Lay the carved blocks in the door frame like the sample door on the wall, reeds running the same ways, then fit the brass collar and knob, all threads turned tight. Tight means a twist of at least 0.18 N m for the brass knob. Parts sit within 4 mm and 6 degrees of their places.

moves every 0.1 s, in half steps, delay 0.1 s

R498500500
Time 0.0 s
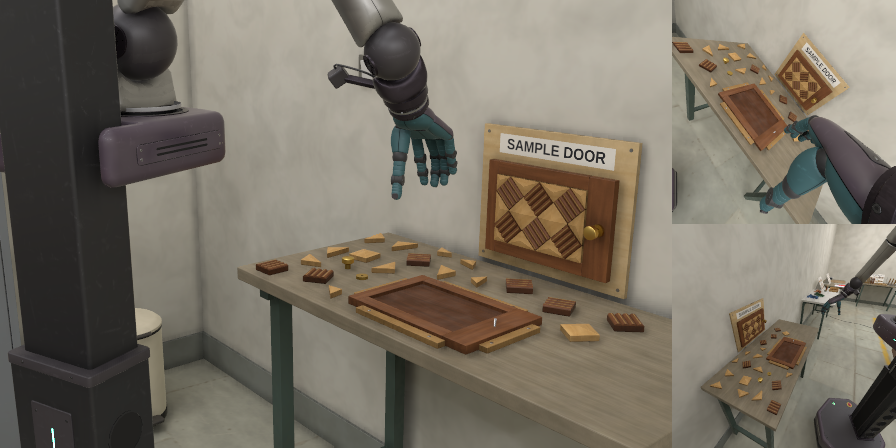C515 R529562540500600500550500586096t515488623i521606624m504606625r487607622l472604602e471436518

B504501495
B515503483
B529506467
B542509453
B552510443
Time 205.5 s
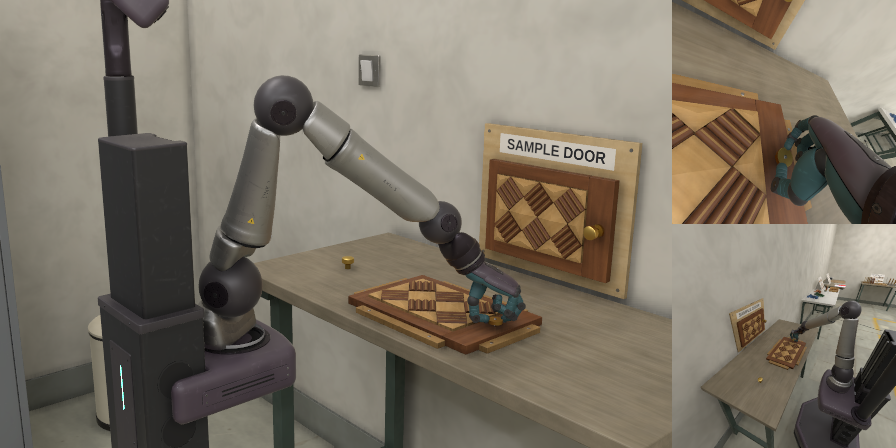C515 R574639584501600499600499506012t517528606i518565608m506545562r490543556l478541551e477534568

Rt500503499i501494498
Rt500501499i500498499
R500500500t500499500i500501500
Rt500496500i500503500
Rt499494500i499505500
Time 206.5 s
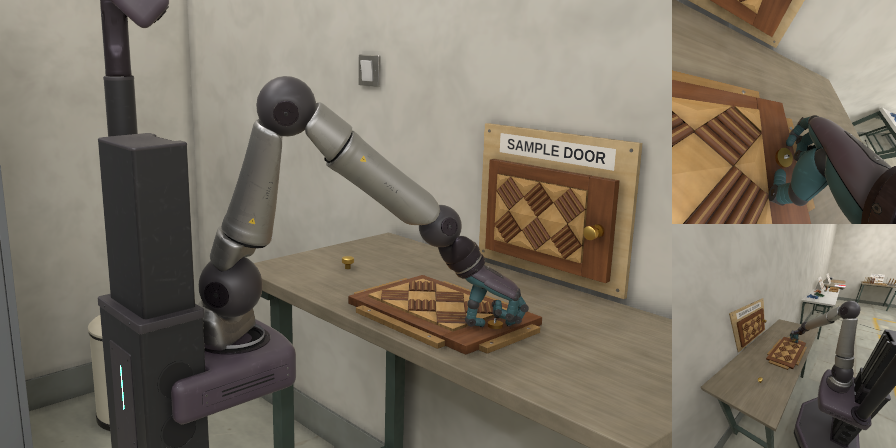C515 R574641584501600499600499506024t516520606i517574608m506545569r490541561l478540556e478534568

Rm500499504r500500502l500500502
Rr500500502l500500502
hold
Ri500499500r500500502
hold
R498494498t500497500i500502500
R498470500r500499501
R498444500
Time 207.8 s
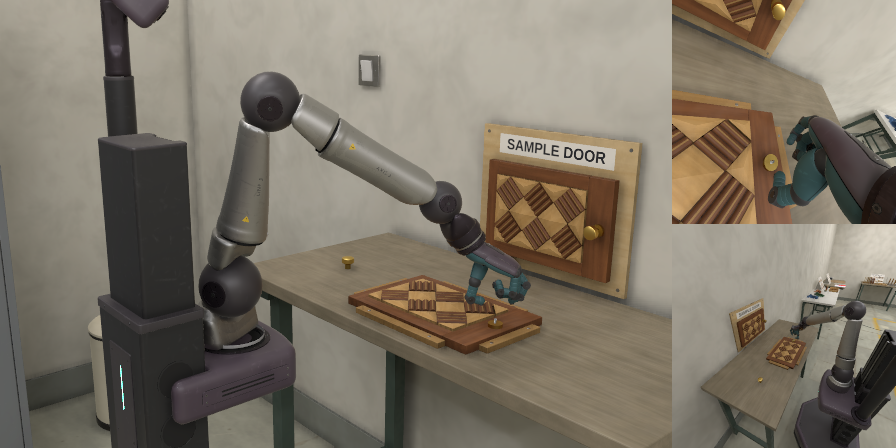C515 R574629584501600499600499506028t516517606i516576608m506544574r490540566l478539559e471532568

hold
hold
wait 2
Rt500498504i500503506m500500505
Rt503491512i501512514m499502521
Rt499482517i503522516m499522542
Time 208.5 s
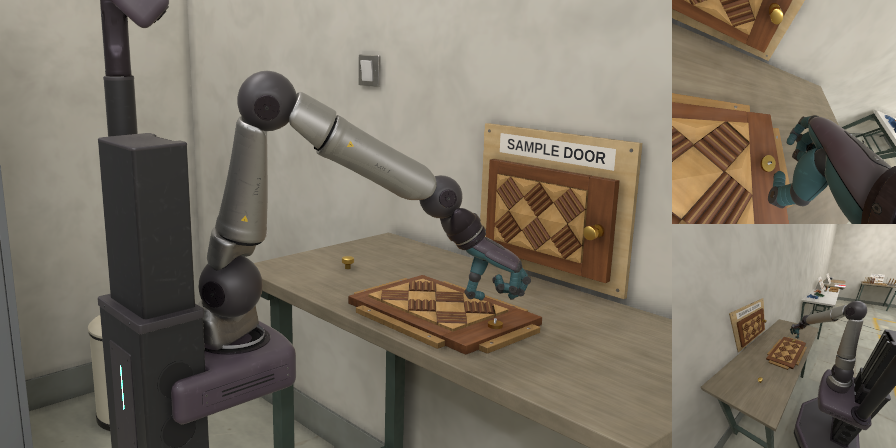C515 R574627585501600499600499506029t516517607i516577609m506544575r490540566l478539559e470532568

Rt499476513i506523510m500555545
Rt499480505i506516503m501554530
Rt499488499i505506500m501541509
Ri502502500m501518500
hold
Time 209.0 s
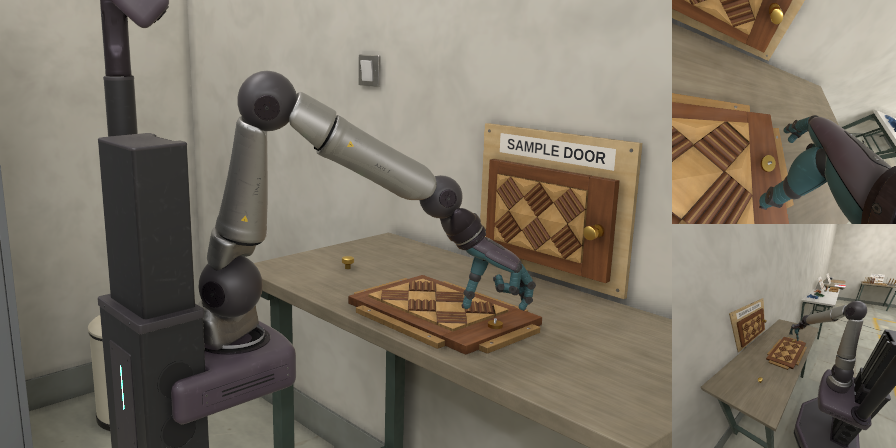C515 R574627585501600499600499506096t517490624i523605624m506598626r490540566l478539559e470532568

Rt499499500
hold
R496496502
R489490513500496500500
R477486530500490500500t500508502i500491501m500492500
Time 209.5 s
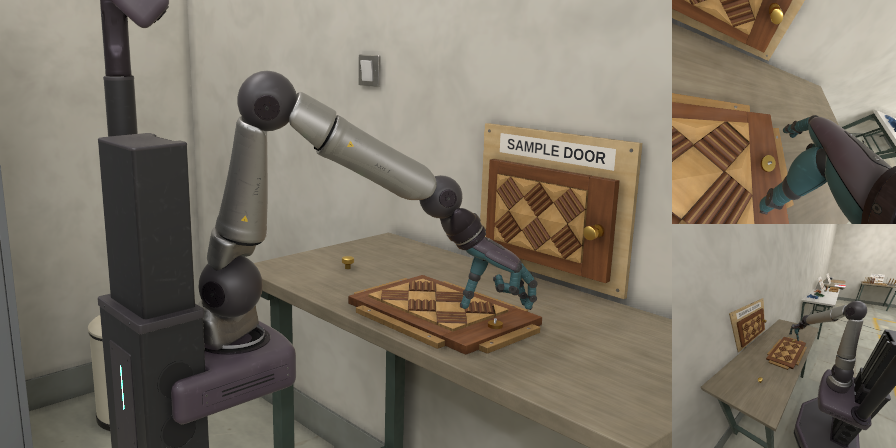C515 R574627585501600499600499506096t515488623i523605625m506606626r490540566l478539559e470532569

R461488556500484500500t500512502i500488501m500489500
R443494580500476500500t500510501i500488500m500489500
R427498603502470500500t500511500i501491500m500489500
R417498618502464500500t500509500i501490500m500488500
R410500627500462500500t500510500i500489500m500488500
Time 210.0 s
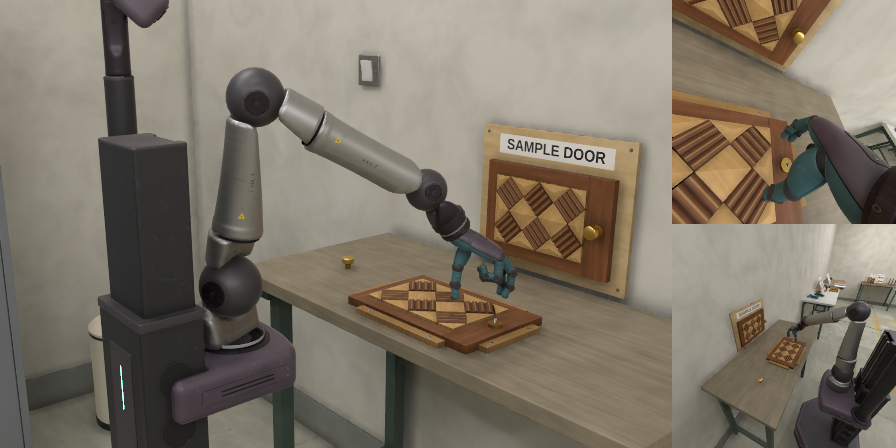C515 R566626596501600499598499518077t515500625i523591626m506593626r490540566l478539559e464531571

R408500631500460500500t500510500i500490500m500488500
R406500633500460502500t500509500i500496500m500495500
R406500631500460502500t500509500i500495500m500495500
R406500631500460502500t500500499m500498499
R406500631502460502500t500499500i500498500m500498500
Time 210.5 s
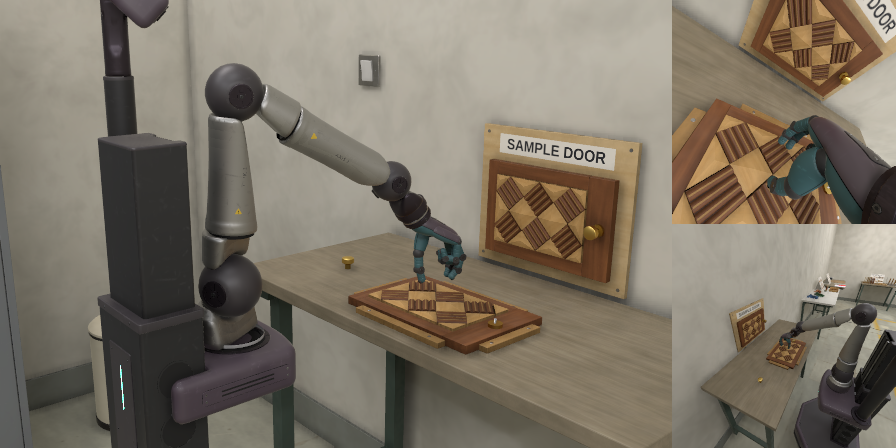C515 R548626623501600499590500543049t515515625i524579626m506579626r490540566l478539559e455530577

R406500633502460502500t500501500i500498500m500498500
R406500633502460502500t500508499i500496499m500496499r500500499l501500499e522502494
R408500633500460502500t500501500i500499500m500499500r500501500l501500501
R408502631500460502500t500502500
R408506633502460500500r500500501
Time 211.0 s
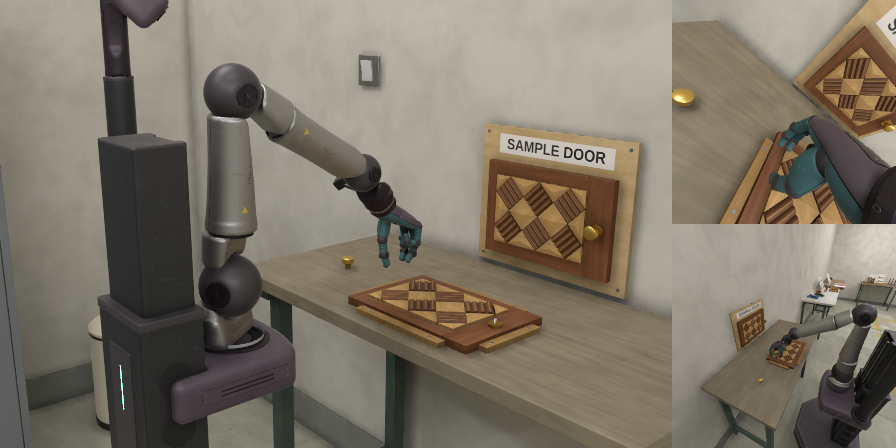C515 R530626650500600499575500566040t515519624i524574625m506574625r490540565l479539559e456530577

R408512629502462500500
R415516621502464500500
R424518606500468502500
R438516586500474502500
R450514567500480500500
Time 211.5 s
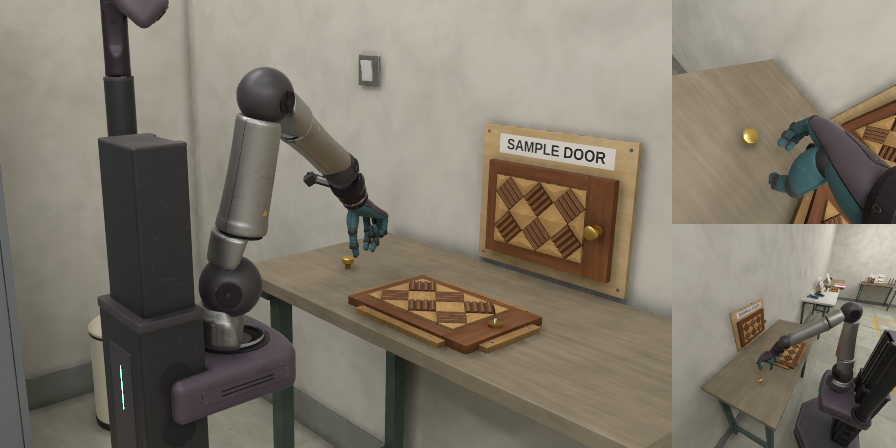C515 R513628675500600499555500583042t515518625i524575626m506576625r490540566l479539560e470532581

R466510547502486500500
R477506530502490500500
hold
R495500507
hold
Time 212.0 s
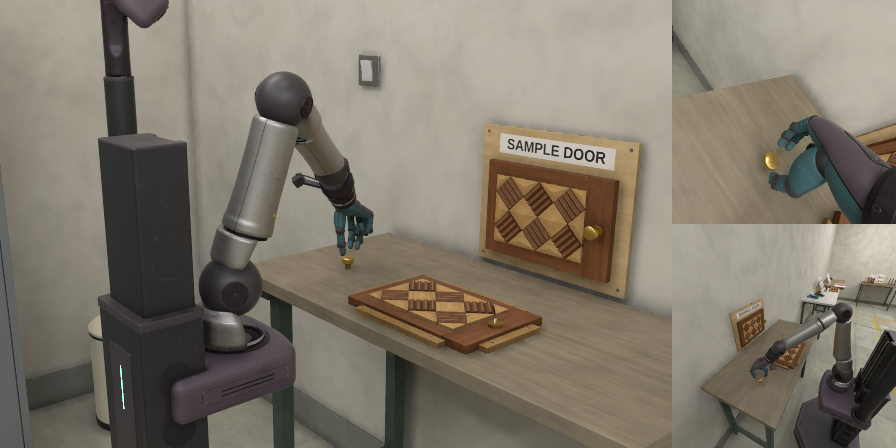C515 R506630686500600499546501589042t515518625i524575626m506576625r490540566l479539560e476534586

hold
hold
R498514496
R498528496t500504500i500496500m500495500
R498538496t501508499i500495499m500496499r500500499l500500499
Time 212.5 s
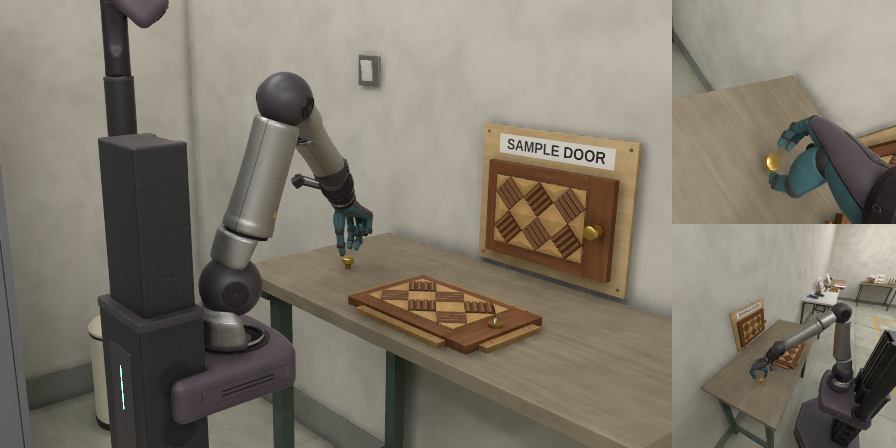C515 R506631686500600500546500589042t515519625i524575626m506576625r490540566l479539560e476534587

R500536498t500504500i500496500m500496500
R500528498t500509498i499495499m500496499
R500518498t499499500i500501500m500501500
Ri500501500m500500501
Rm500501501l500500501
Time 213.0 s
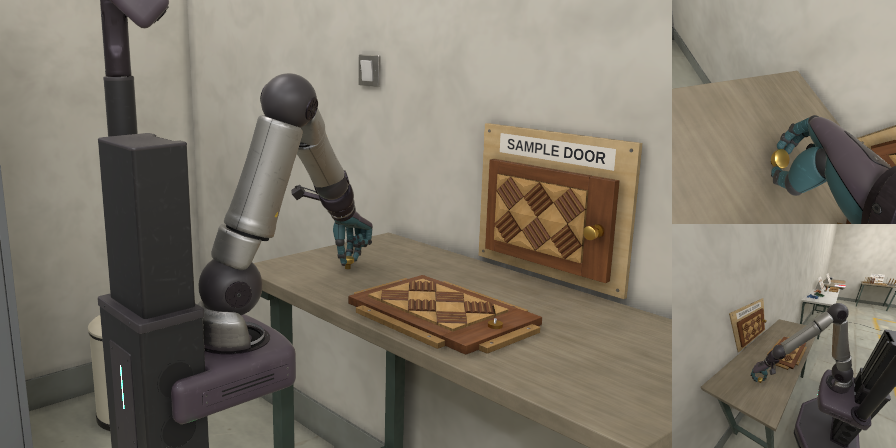C515 R506638686500600500546500589029t515526624i523570625m506571625r490540566l479539559e478535590

hold
Rt500504500i500495500m500494499
hold
Ri500495500m500494500
Rt500500501i500496500m500499500
Rt501510498i499495499m500496499r500500499l500500499
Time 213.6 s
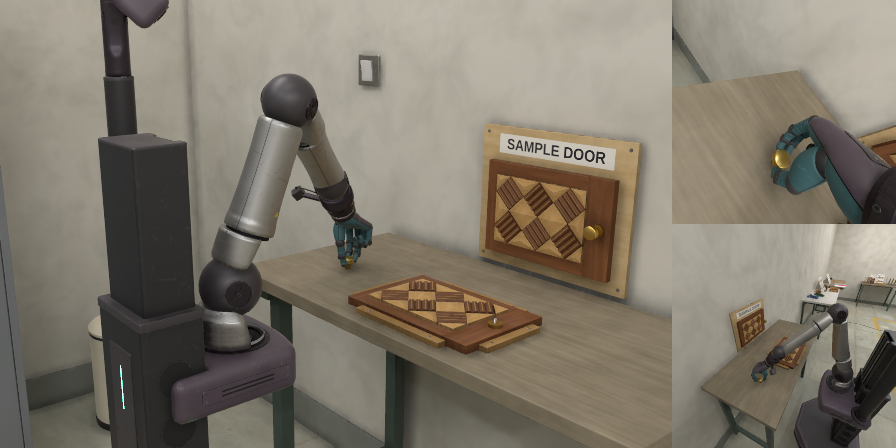C515 R506638686500600500546500589025t515526624i524567625m506567625r490540566l479539560e478535590

Rt502523493i499490497m499491496r500500497l500500497
Rt503528490i498488496m499488495l501500497
Rt503523492i499489496m500490495r500500497
Rt503521493i498488496m500489496r500500497l501501498
Rt502519494i498488497l501500498
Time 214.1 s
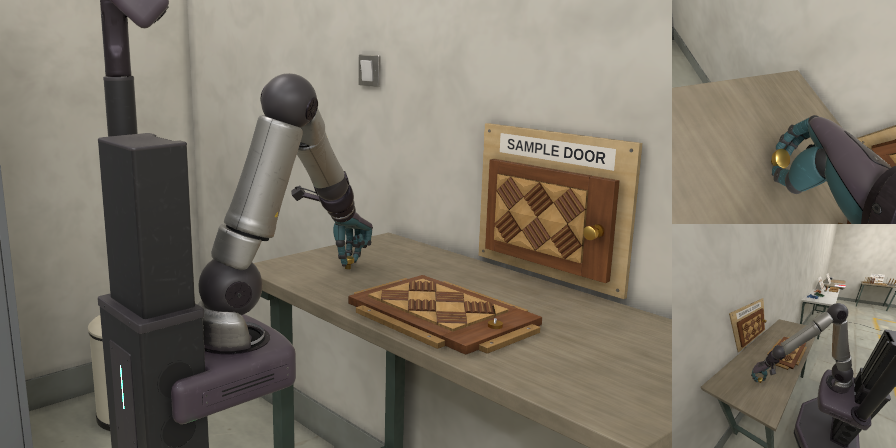C515 R506638686500600500546500589021t515529624i524566625m506565625r490540563l479539557e478535590

Ri498489497m500490497r500500497l500500498
Rt502518495i499490497m500491497r500500497l500500498
Rt502516495i499491497l500500498
R498496496t501514496m500492497r500501498l500501498
R498480496t501513496i498493498m500493497l500501498
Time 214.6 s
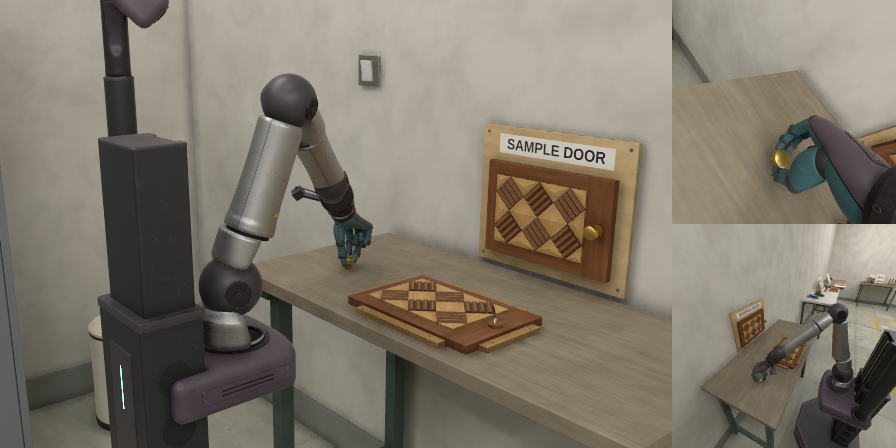C515 R506638686500600500546500589022t515528624i524565625m506565625r490540559l479540554e478535590

R500460496t501513497m500493498r499501498e500496474
R509448485500496500500r499501499l500501498e502496460
R519444470500490500500t502515496e503496445
R537446446500480500500e500496432
R553446425500472500500t502514496r500502499e498498420
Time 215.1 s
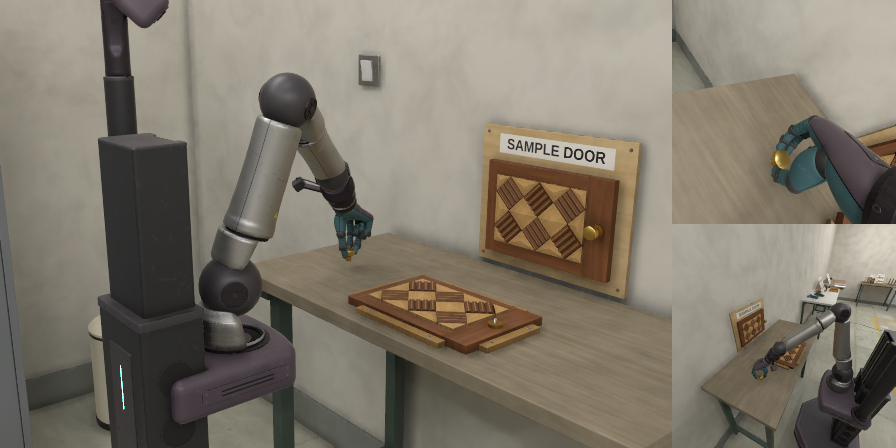C515 R507631684500600500544500590022t515528624i523565625m507565625r490541557l478541551e478534585

R567452401500464500500e501502409
R578460386500458500500e515512402
R585472375500452502500e540528390
R590482369502450502500e563546380
R592490365502450502500e575562376
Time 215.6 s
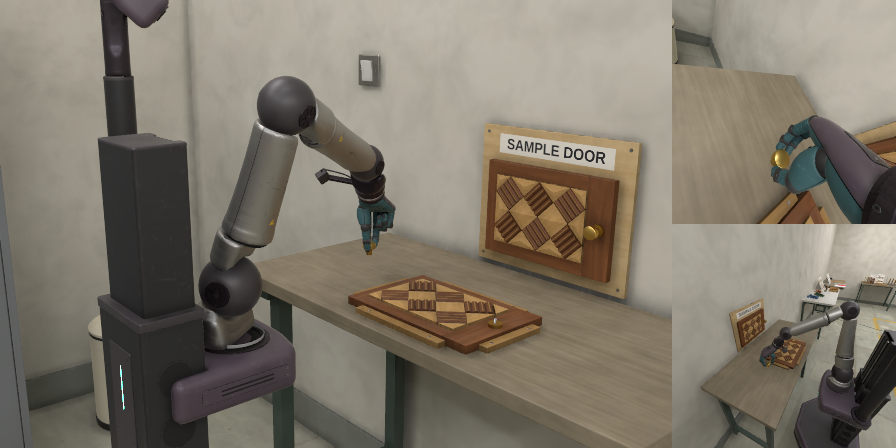C515 R520623666500600499522501598022t515528624i523565625m507565625r490543556l478542551e479535567

R593496363502450500500
R591498363500450500500t500513496
R593500363500448500500
R593500363498448500500
R593502363498450500500t501515496
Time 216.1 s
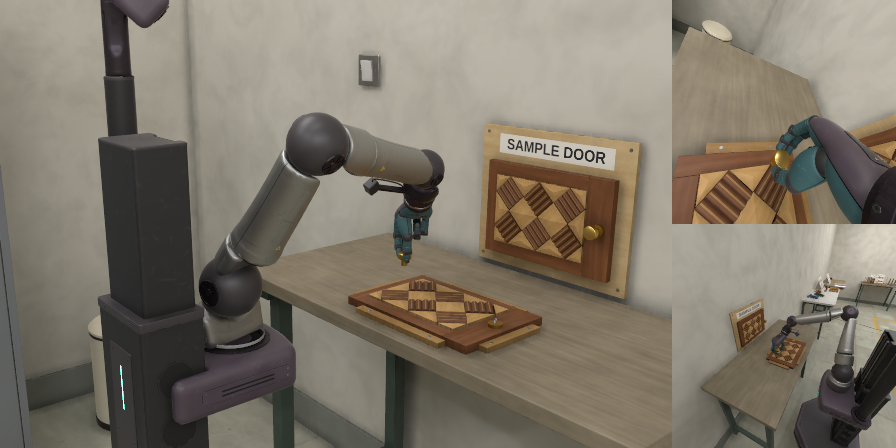C515 R538621639500600500488500599022t515528624i523565625m507565625r490543556l478542551e493548544

R591504363498450500500t502516496i499492498m499492497
R591506363498450500500
R591512363496450502500
R592518365496450502500t501515496
R584524373496454500500
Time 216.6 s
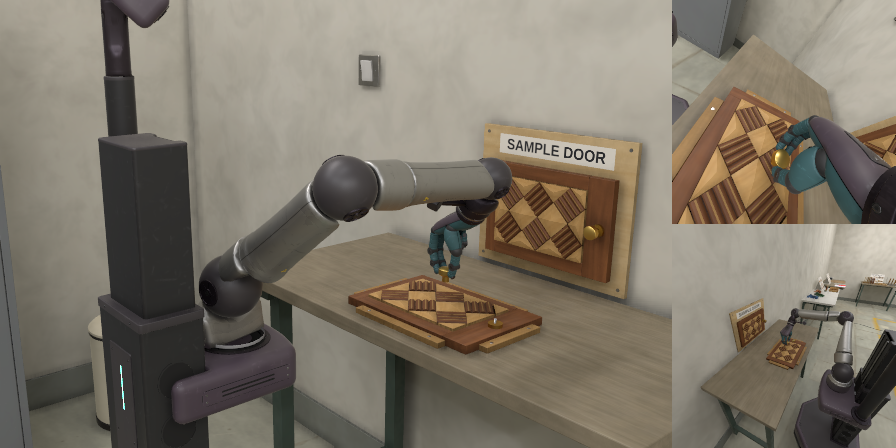C515 R556621612501600501455500589022t515528624i524565625m506565625r490543556l478542551e503563534

R577528384496458500500
R563526406496464500500t501513496i499493498m500493497
R549524425496470500500
R535518446496478500500e531536513
R523514464496486500500t501514496
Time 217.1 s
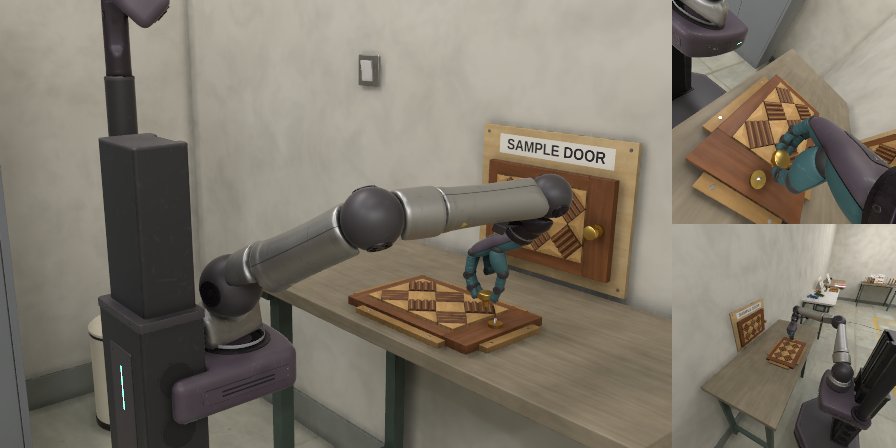C515 R571626589500600501432500573022t515528624i524565625m506565625r490543556l478542551e513575534

R512508481t501516496i499492498m500493497
R505502489498496500500t501517495m500492497
hold
hold
hold
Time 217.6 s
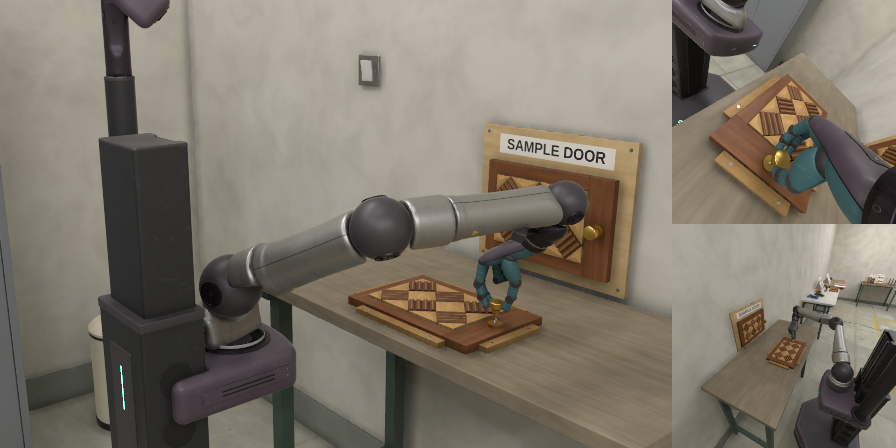C515 R574628585500600500427500569022t514528624i524565625m506565625r490543556l478542551e516578535

Rt501516496m500493497
hold
hold
Rt502515496
Rt502514496i499493498
hold
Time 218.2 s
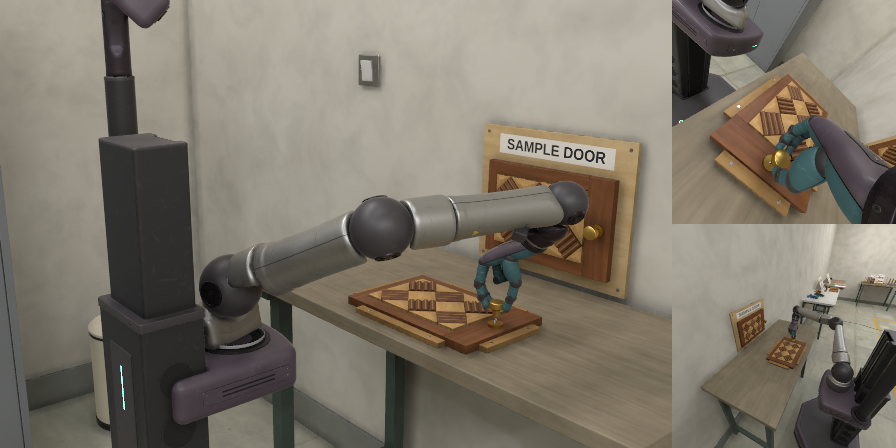C515 R574628585500600499427500568022t514528624i524565625m506565625r490543556l478542551e516578536

R496498502t501513496
Rm500494498
hold
Rt501515496m500493498
Rt502516496i499492498m500492497
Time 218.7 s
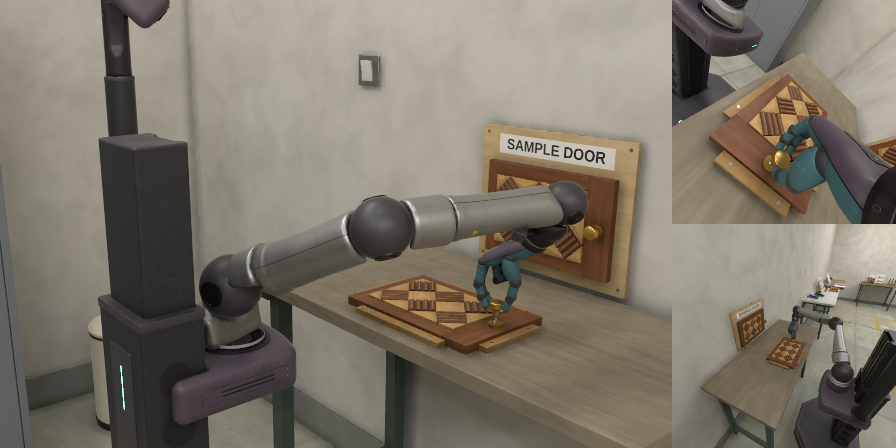C515 R574628585500600499427500568022t514528624i524565625m506565625r490543556l478542551e516578536

hold
hold
R496502500t501515496
R496504500500500498500t501514496m500493497
R496508500t501513497i498493498
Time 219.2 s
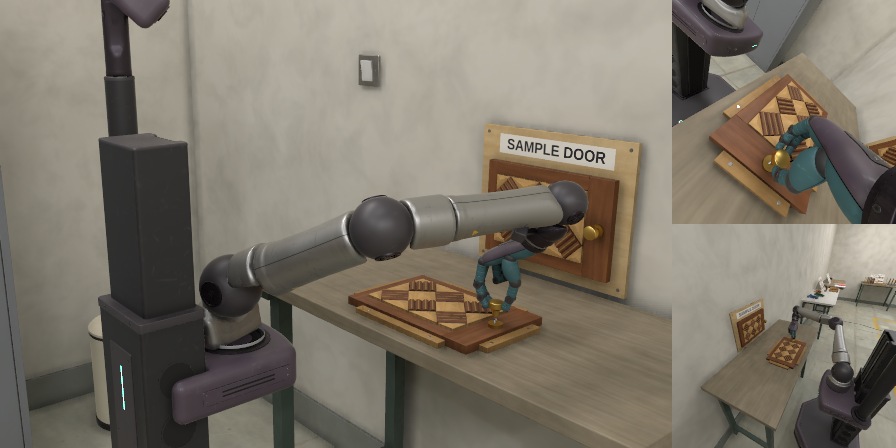C515 R574628585500600499427500568022t515528624i524565625m506565625r490543556l478542551e516578536

R498508500m500494498
R498508500
R498506500
Rt501513497
Rt501512497i499494498
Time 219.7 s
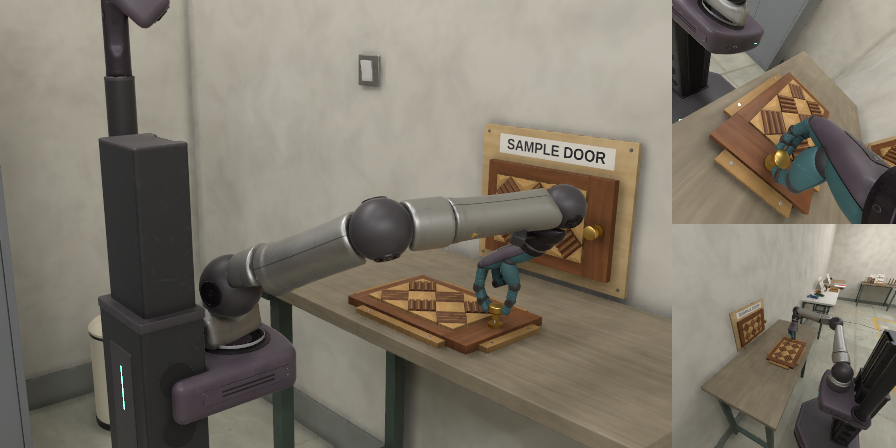C515 R574630585500600499427501568022t514528624i523565625m506565625r490543556l478542551e516578535

hold
hold
R498502500
R498506500500504500500
R498506500500526500500
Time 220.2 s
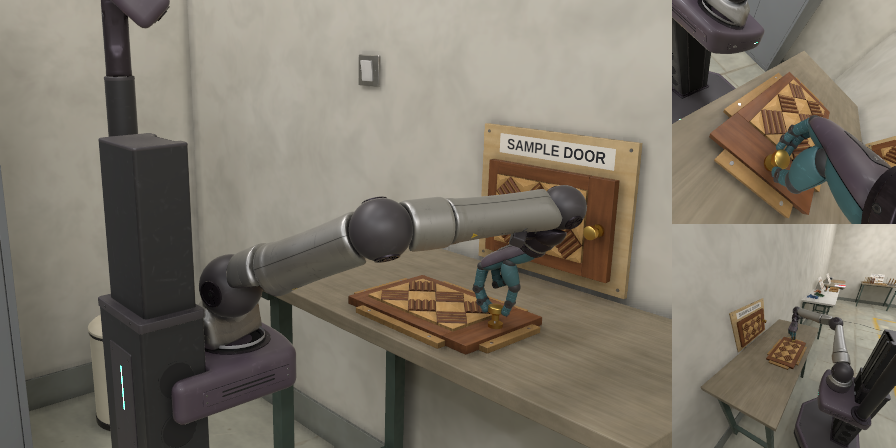C515 R574630585501600499427501568023t514528624i523565625m506565625r490543556l478542551e516579535

R496502498500554500500t501513497
R498498498500588498500
R498498500500614500500
R498498500500630500500e395430448
R498498500500636500500
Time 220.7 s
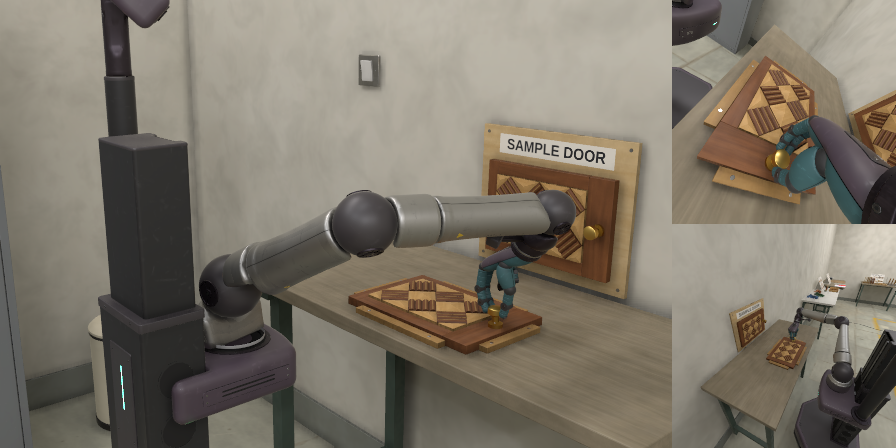C515 R574631585500600498459502591022t514528624i523565625m506565625r490543556l478542551e508573528

R498498500500640498500
R498500500502640498500
R498500498502642498500
R498500498502638498500
R498500498500630498500
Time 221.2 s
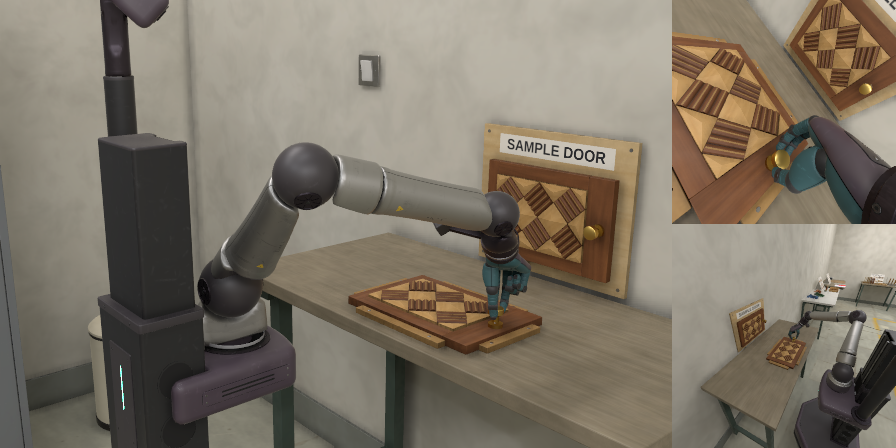C515 R574631585498600498551503586022t514528624i523565625m506565625r490543556l478542551e485553530

R498502498500618498500t503512497
R498500498500608496500
R498500498500598496500
R498498498500590498500t503514496
R498498498500588498500t503515496i499493499m500493498
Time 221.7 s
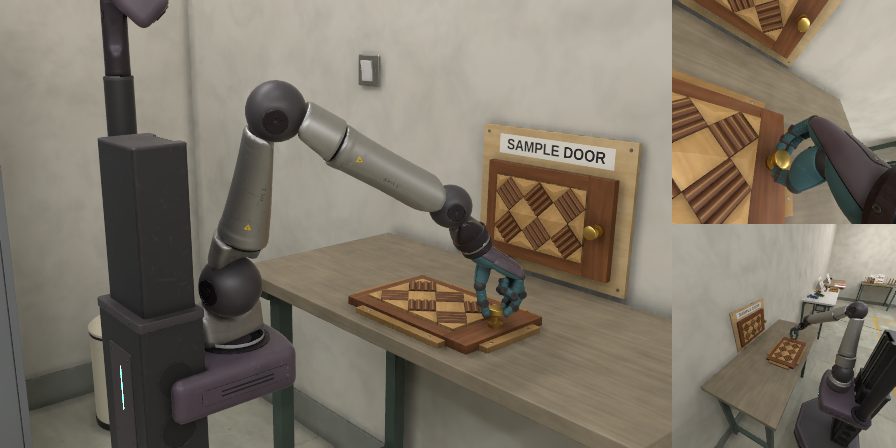C515 R574631585498600500598502521022t514528624i523565625m506565625r490543556l478542551e474534561

R498498498498590498500e500494580
R498498498498594498500i499492498
R500498498498602498500t503514496
R500500498496614500500t502512497i499493498
R500500498496628500500m500494498
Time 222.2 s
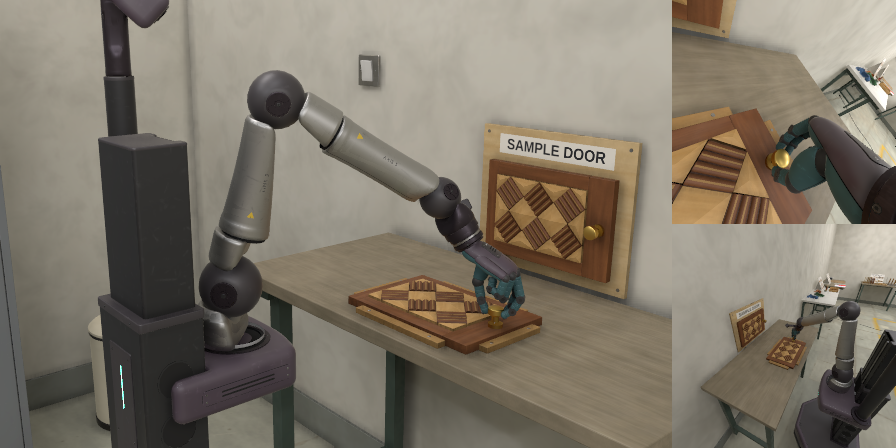C515 R574631585498600502591502459022t515528624i524565626m506565625r490543556l478542551e474533577

R500498498496636500500t502512497
R498498500496640500500t502512497i499494499e593542549
R498498500496640500500t502512497i499495499m500495498
R498498500496640502500t502512497
R498500500496640502500t502511497m500496498
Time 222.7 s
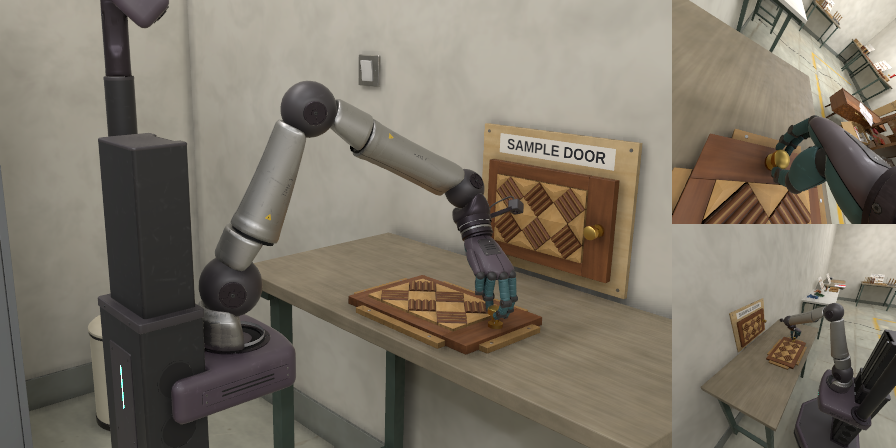C515 R574631585501600503524502403023t514527624i524565626m506565625r490543556l478542551e489539587

R498500500498634502500i499496499
R498498500498620502500m500496499e582564514
R498498500498596504500t504512497
R498498500500560504500t504513496i499495498m500494498
Rt504513497
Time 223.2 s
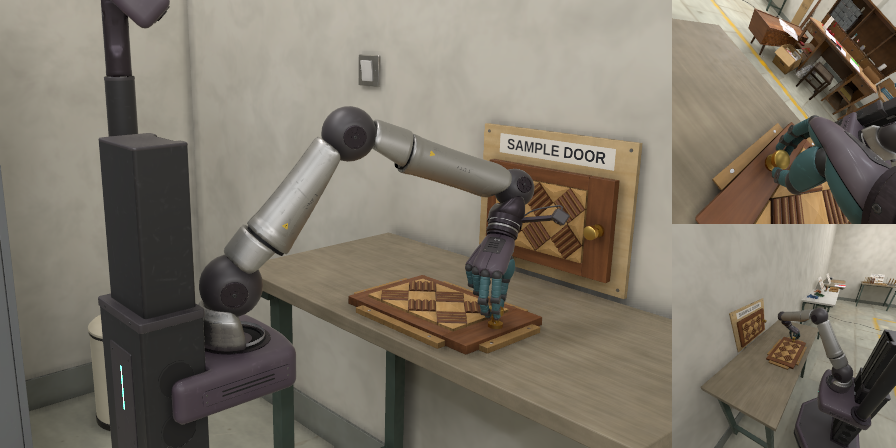C515 R574631585502600501441502420023t514527624i523565626m506565625r490543556l478542551e506550592

R498498500500512502500
Rt503515496i499493498
Rt503517495m500493497
R498498498
hold
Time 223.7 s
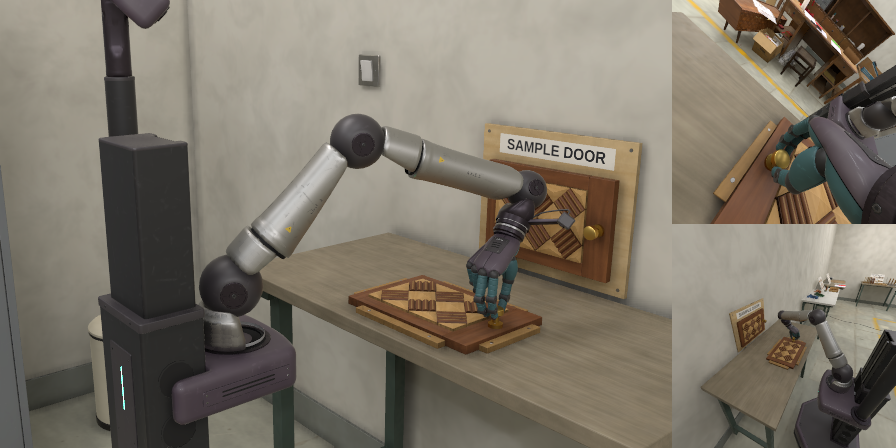C515 R574631585501600500430501428022t515528624i524565625m507565625r490543556l478542551e508553592

Rt503515496m499493498
Rt501507498i499497499m500497499
Rt500499500i500501500m500501500
Rt500497500i500503500m500503500
Rt500496500i500505500m500505500
Rt501496500i500505500m500506500r500499502l500499501
Ri500504500m500504500r500498506l500498505
Rr500499504l500499504
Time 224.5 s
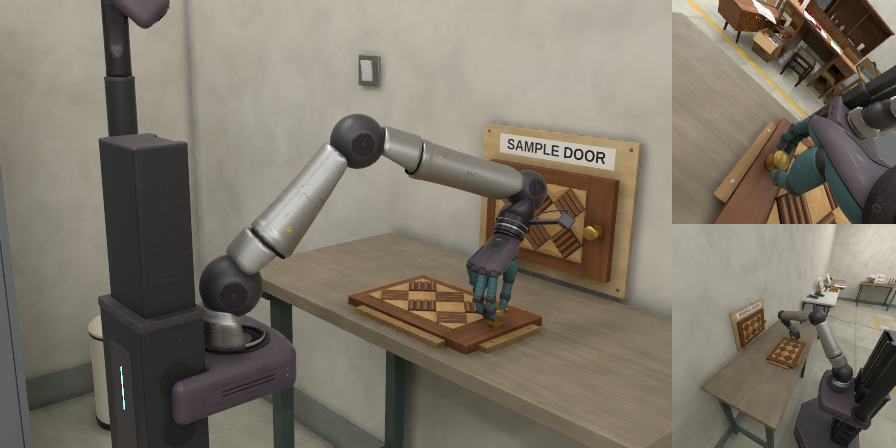C515 R574631585501600500430501428032t514523624i524570625m506570625r490543556l478541551e508553592

Rr500497504l501498504
R498500500500482500500r500498504l501499504
R498500500500456500500l501499504
R498498500500422500500l500501503
R498498500500394500500r500500502l500500502
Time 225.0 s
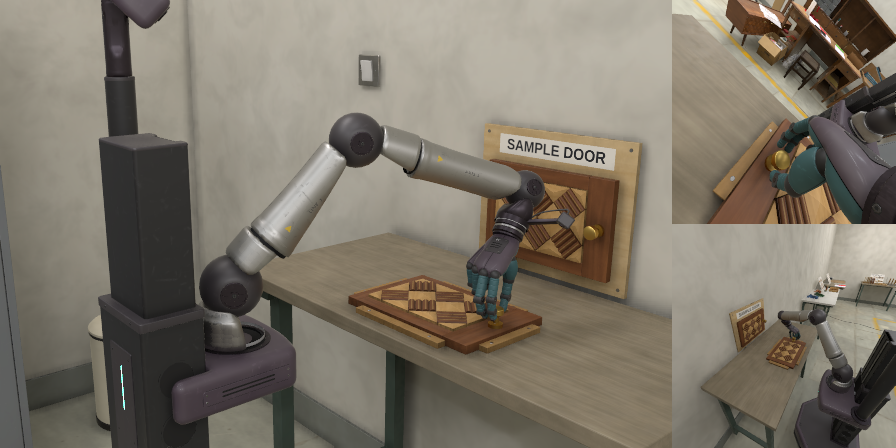C515 R574631585500600501436501423035t515522624i524572625m506572625r490539564l479539558e507552592

R498498500500374500500r500501501e418438478
R498498500500364500500r500501501
R498496500500360500500r500501501
R498498500500360500500
R496498502500360498500
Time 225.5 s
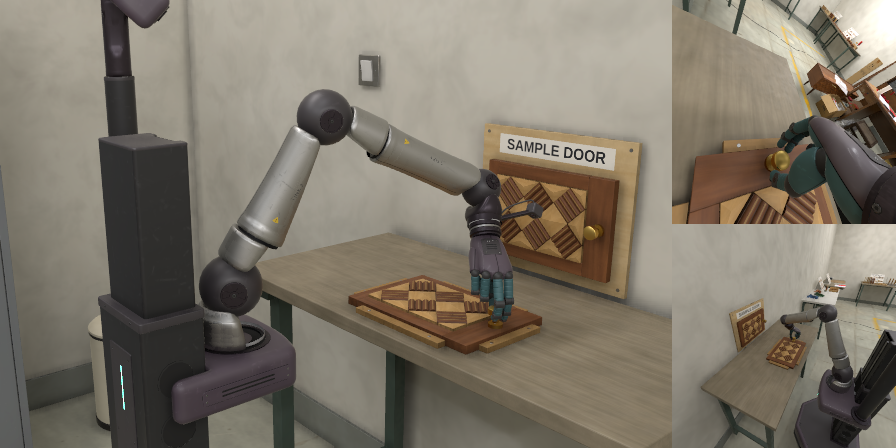C515 R574631585499600501513502401035t515521624i524572625m506572625r490540565l478539560e492540588

R496498502500360498500
R496498500500368498500
R496498500500382498500
R498498498502394498500
R500496498502402498500e478496440
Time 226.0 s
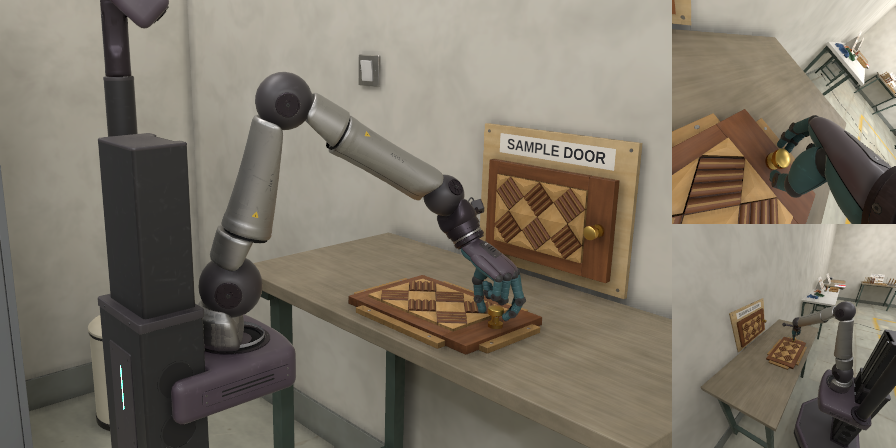C515 R574631585497600500587503452035t515521624i524572625m506572625r490540566l478539560e475533579

R502496496502408498500
R502496496502412496500
R502496496502410498500
R502494498502406498500e521536361
R502494498504400498500
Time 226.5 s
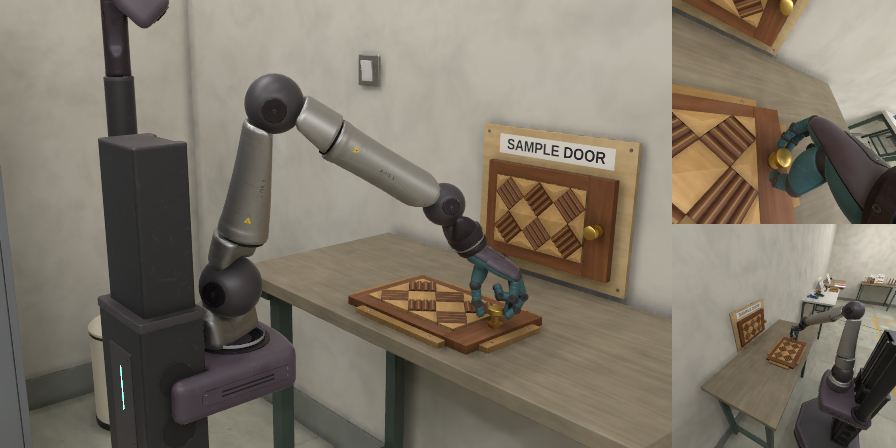C515 R573632585497600499599503515035t515521624i524572625m506572625r490540566l478539560e473534565

R502492498506388497500
R502490498506376497500
R502490496506366499500
R502492496504362500500
R500496496504360502500
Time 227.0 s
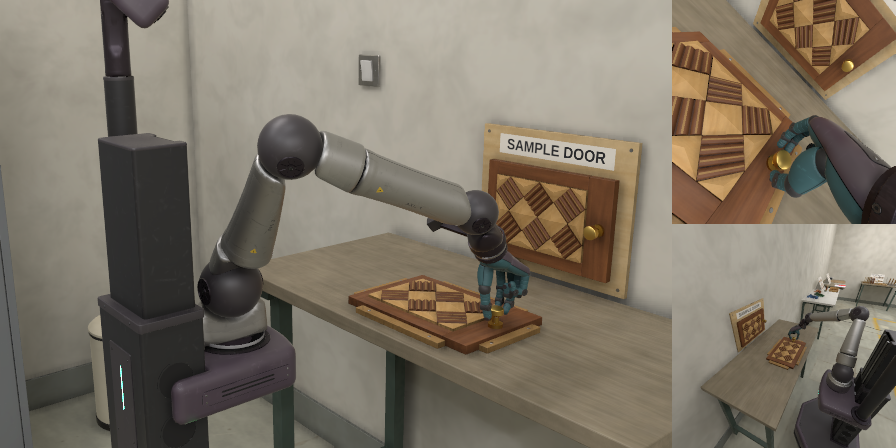C515 R574631585499600497560503580035t515521624i524572625m506572625r490540566l478539560e483549534

R498498496502360502500
R498500498502360502500
R498500498502362502500t500504500i500496500m500495500
R498500498500376504500t500505500
R498500498500394504500i500496500m500495500
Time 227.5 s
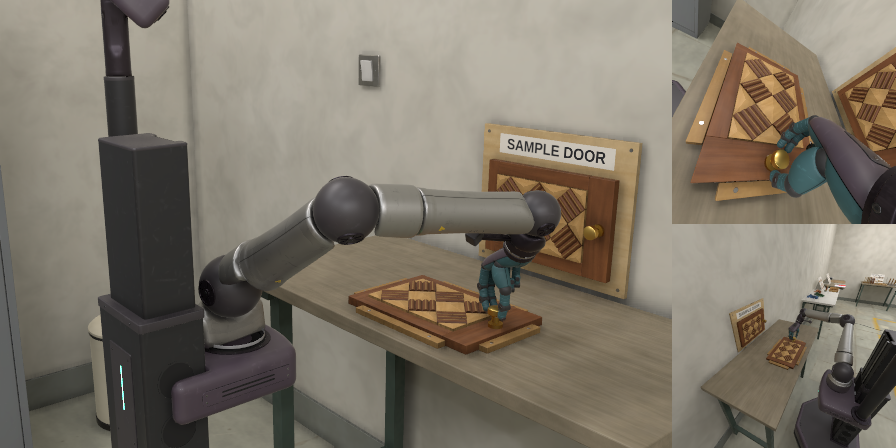C515 R574631585502600498468502595034t515522624i524571625m506571625r490540566l478539560e505570528

R498498500500428504500t500504500i500497500
R496498500500464504500t500505499m500497499r500500499l500500499
R496498500500508504500t501513497i499494499m500494498r500500497l501500498
R496498498500544502500t501514496i499494498m500494497l501501497
R496498498500582500500i499493498m500493498r500500497e441470449
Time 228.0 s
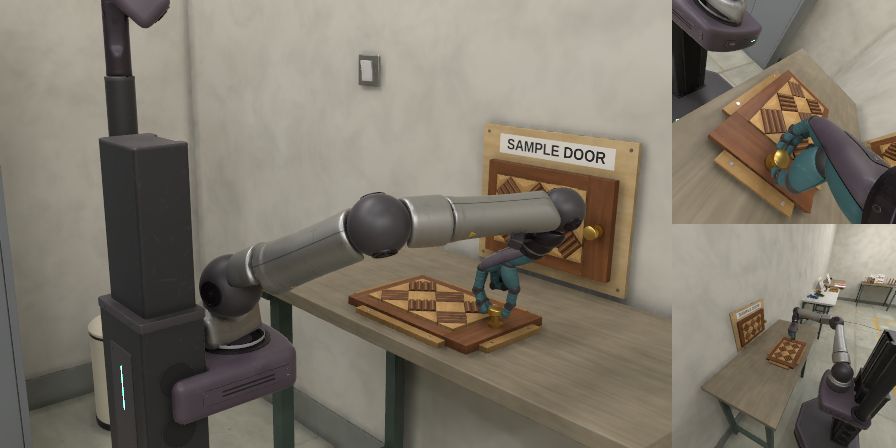C515 R574631585500600499430501571024t515527624i524566625m506566625r490540565l478539559e515577535

R496498500500610500500r500500497l501501497
R496496500502628500500t502514497r500500497
R496498500502638500500m499493498r500500497l500500498
R496498500502642500500t503513497r500500497l500500498
R498498500502642498500t503511497i499496499m500495498l500500498
